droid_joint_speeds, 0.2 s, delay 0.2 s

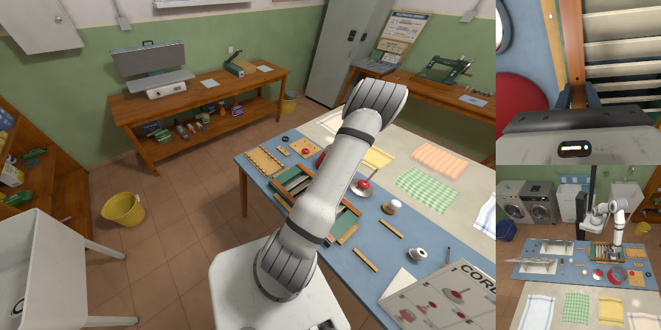R joints 54 42 110 0 27 -71, 354 -410 52, 0 -1 -100, -29 96 -1, 27. Torso joints 603. Base. Camera -3 125 772, 63 -21 -75, -32 -95 0

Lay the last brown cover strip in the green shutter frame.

[0.02, 0.02, -0.03, 0.00, 0.00, -0.02, 0.99, 0.000, 0.000, 0.000, 0.00]
